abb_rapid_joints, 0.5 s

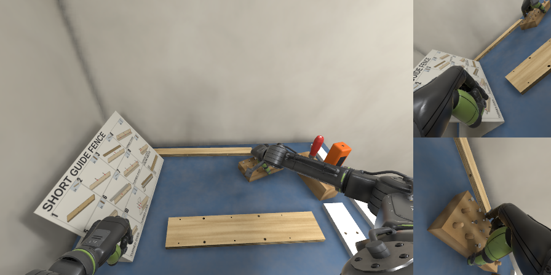R joints 26 64 -44 87 23 -47 33, 508 -518 831, 4 -41 -91, 100 -4 7, 58, tips 14 -2 125, 14 100 125, 6 44 68, -10 41 60, -22 40 55. L joints 5 13 -27 135 15 -80 4, 380 36 938, 21 -16 -97, -79 55 -26, 0, tips 21 -44 80, 17 -48 124, 6 -44 75, -10 -40 67, -22 -38 60. Torso joints 468. Base. Camera 98 -42 1448, 69 -35 -63, -45 -89 0
T_ROB_R: MoveAbsJ [25.6,64.1,-43.5,86.6,22.6,-46.6,33.0], vmax, fine, tool0;
T_ROB_R: g_MoveTo 58.4;
T_ROB_R: Set_thumb [14.0,-1.6,125.2];
T_ROB_R: Set_index [13.5,99.9,125.3];
T_ROB_R: Set_middle [6.3,43.6,67.8];
T_ROB_R: Set_ring [-10.4,41.0,60.4];
T_ROB_R: Set_little [-21.6,40.1,54.7];
T_ROB_L: MoveAbsJ [4.7,12.6,-27.2,135.3,15.3,-80.1,3.8], vmax, fine, tool0;
T_ROB_L: g_MoveTo 0.0;
T_ROB_L: Set_thumb [21.2,-43.7,80.4];
T_ROB_L: Set_index [17.3,-47.6,124.5];
T_ROB_L: Set_middle [6.3,-43.9,74.5];
T_ROB_L: Set_ring [-9.7,-40.0,66.6];
T_ROB_L: Set_little [-21.9,-38.3,60.0];
Set_torso [467.8];
Set_base [0.0,0.0,0.0];

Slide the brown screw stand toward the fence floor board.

T_ROB_R: MoveAbsJ [20.3,62.2,-41.7,99.8,13.2,-64.2,48.3], vmax, fine, tool0;
T_ROB_R: g_MoveTo 43.6;
T_ROB_R: Set_thumb [17.1,38.5,123.2];
T_ROB_R: Set_index [17.2,60.3,126.5];
T_ROB_R: Set_middle [6.3,44.4,66.1];
T_ROB_R: Set_ring [-10.5,41.1,60.2];
T_ROB_R: Set_little [-20.7,40.2,53.9];
T_ROB_L: MoveAbsJ [4.7,12.6,-27.3,135.3,15.2,-80.2,3.8], vmax, fine, tool0;
T_ROB_L: Set_thumb [21.2,-43.7,80.3];
T_ROB_L: Set_index [17.2,-48.4,124.7];
T_ROB_L: Set_middle [6.6,-43.6,75.1];
T_ROB_L: Set_ring [-9.6,-39.7,66.7];
T_ROB_L: Set_little [-22.4,-38.1,60.3];
